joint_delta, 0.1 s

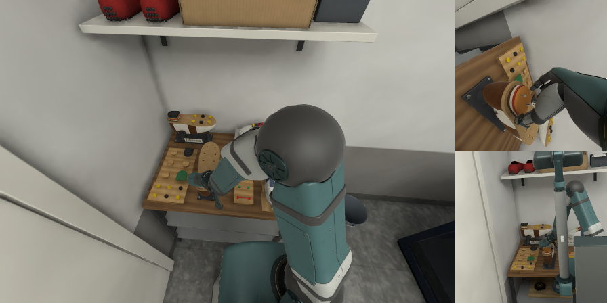R joints -46 20 139 -26 -54, 401 321 158, 60 -9 -79, 7 100 -6, 45, tips 15 6 125, 15 88 126, 6 44 74. Torso joints 652. Base. Head 5 50. Camera 17 180 813, 64 6 -77, 9 -100 0

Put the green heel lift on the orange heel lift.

R496488465549508504t500497500i500502500m500500499 B500500500 E500500
